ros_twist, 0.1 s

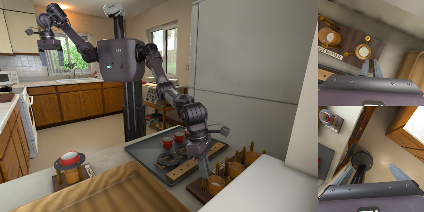R 374 -237 460, 0 0 -100, 0 -100 0, 110. L 584 584 95, 9 25 -96, 94 -33 0, 12. Base. Camera 1059 557 452, -93 -27 -26, -27 96 -1

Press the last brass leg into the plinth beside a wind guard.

right_twist: {linear: {x: -0.002, y: -0.004, z: 0.000}, angular: {x: 0.00, y: 0.00, z: 0.00}}
right_gripper: {position: 0.110}
left_twist: {linear: {x: -0.005, y: -0.002, z: -0.012}, angular: {x: 0.00, y: 0.00, z: 0.00}}
left_gripper: {position: 0.000}
cmd_vel: {linear: {x: 0.000, y: 0.000}, angular: {z: 0.00}}
